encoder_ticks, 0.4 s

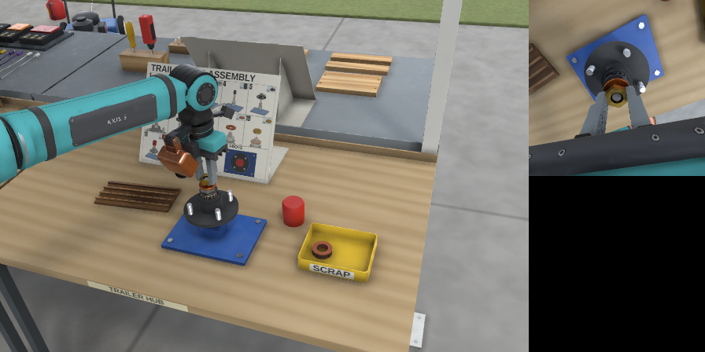R joints 21 -1 99 0 82 168, 603 -211 183, 0 0 -100, -16 -99 0, 27. Base. Camera -200 -740 863, 73 35 -59, 39 -92 -6
2290,2031,3175,2047,2983,3956,27,0,0,2048

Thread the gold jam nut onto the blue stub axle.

2291,2031,3175,2048,2983,3765,42,0,0,2048
